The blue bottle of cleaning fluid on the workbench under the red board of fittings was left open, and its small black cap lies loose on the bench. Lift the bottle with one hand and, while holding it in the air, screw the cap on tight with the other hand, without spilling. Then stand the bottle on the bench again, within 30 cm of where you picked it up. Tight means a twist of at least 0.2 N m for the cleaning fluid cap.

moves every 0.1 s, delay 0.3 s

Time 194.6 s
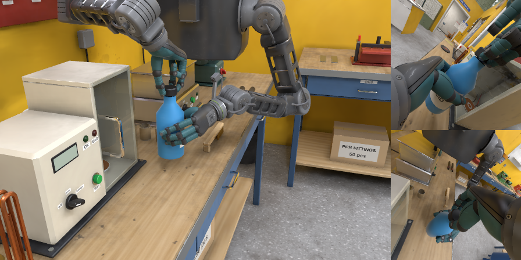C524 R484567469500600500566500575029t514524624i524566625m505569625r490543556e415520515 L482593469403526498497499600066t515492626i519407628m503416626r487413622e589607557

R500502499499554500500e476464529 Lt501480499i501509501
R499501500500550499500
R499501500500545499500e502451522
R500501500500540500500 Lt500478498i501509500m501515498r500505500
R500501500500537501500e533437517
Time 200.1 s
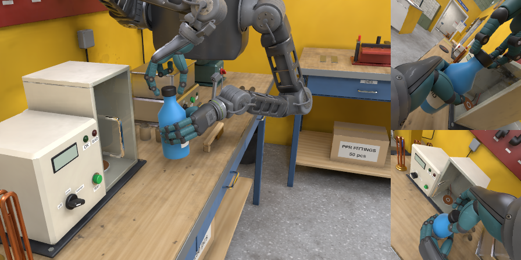C524 R484567469500600500400500499046t514516624i524576626m506578626r490542559e435502515 L482593469403525499499500600054t516488624i520418626m504420626r487416622e590606556

R500486500r500499503e497500500 L501503499500500500500
R499480499e495501500 L502512499501500501500
R499477499 L503522499501500503500
R500477500 L503528499502500503500
R500481500e502488505 L503527499502500503500
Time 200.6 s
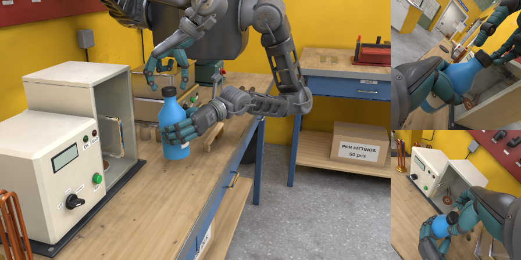C524 R484563469500600500400500499057t515511624i523583626m506583626r490540565e435501516 L482594469403525499499500600054t515488624i520418626m504420626r487415622e590606556

R500487500e503490504 L502522499501500502500
R500493500e502494503 L502516499500500501500
L501511499
L500506499
R500500499
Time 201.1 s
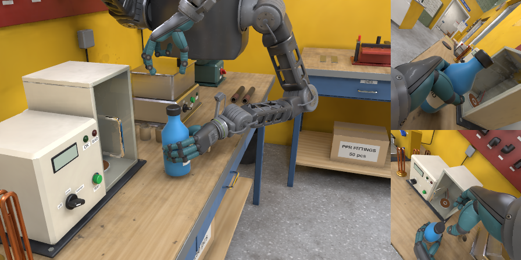C524 R484553469500600500400500499057t515510624i523583626m506583626r490540566e435497517 L483606469402520499499498600054t515488624i520418626m504420626r487415622e595604557

L500503500
R500500500
hold
hold
L500499500
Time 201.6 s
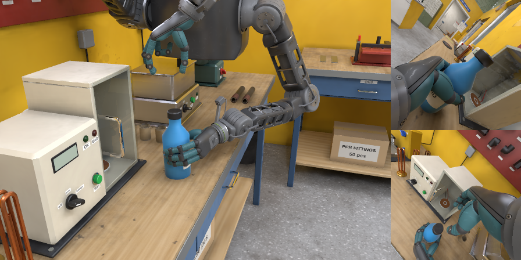C524 R484553469500600500400500499057t515510624i523583626m506583626r490540566e435497517 L484608469402519499499498600053t516488624i521418626m505420626r488416622e596604556

hold
L499500500500500500500
hold
L500499500
hold
hold
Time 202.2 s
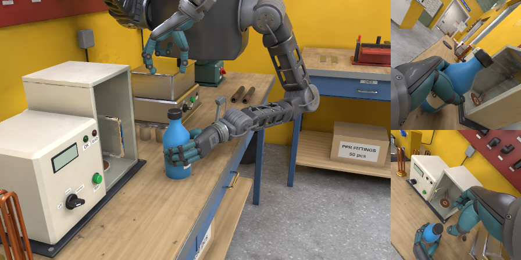C524 R484553469500600500400500499057t515510624i523583626m506583626r490540566e435497517 L484608469402519499499498600053t515488624i521418626m504420626r488416622e596604556

hold
L500500499t499482498i500504500m500512497r501505500
Lt500494500i500501500m500504499r500502500
L500500500t500501500i500499500m500499500r500499500
Lt500503500i500497500m500497500r500497500
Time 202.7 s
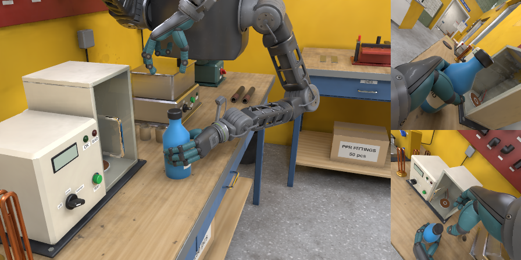C524 R484553469500600500400500499057t515510624i523583626m506583626r490540566e435497517 L484608469402519499499498600053t515488624i520418626m504420626r488416622e596604556

Lt500504500i500495500m500495500r500495500
Lt500516500i500483499m500481499r500487500
Lt501518499i500484499m500479499r500486500
Lt501516498i500490500m500485499
Lt500505500i501496500m500495500r500495499
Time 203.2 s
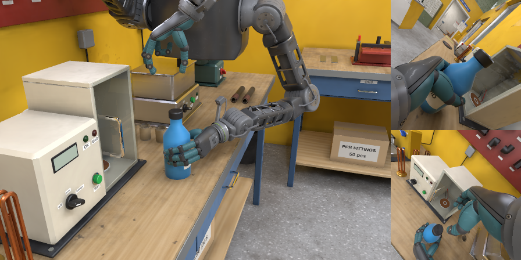C524 R484553469500600500400500499057t515510624i523583626m506583626r490540566e435497517 L484608469402519499499498600062t515493624i520415626m504417626r488412622e596604556

hold
L501500500t500502500i500496499m500497500r500495500
L506502500
L514504500501500501500i500497499
L527503500
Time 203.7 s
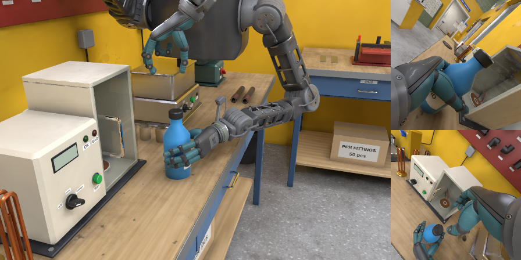C524 R484553469500600500400500499057t515510624i523583626m506583626r490540566e435497517 L484608469402520499499498600096t515510623i521398625m504397626r487398621e596604556

L539499499
L548495499
L552491498
L547489499
L537489499500500500500
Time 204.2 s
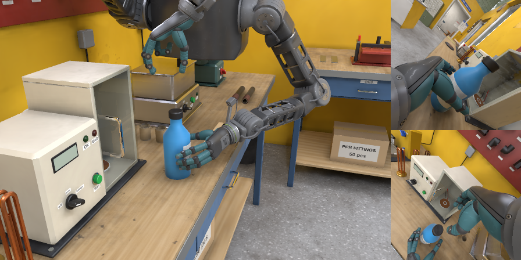C524 R484553469500600500400500499057t515510624i523583626m506583626r490540566e435497517 L494609469402519499499497600096t515513623i521395624m504394625r487393622e607597555

L520493500
hold
hold
hold
hold
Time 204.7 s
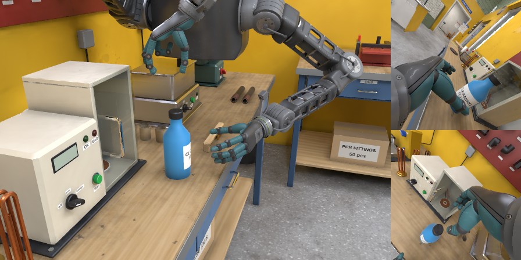C524 R484553469500600500400500499057t515510624i523583626m506583626r490540566e435497517 L515604469402519500499497600096t515513623i521395624m504394625r487393622e628577552

hold
hold
hold
hold
hold
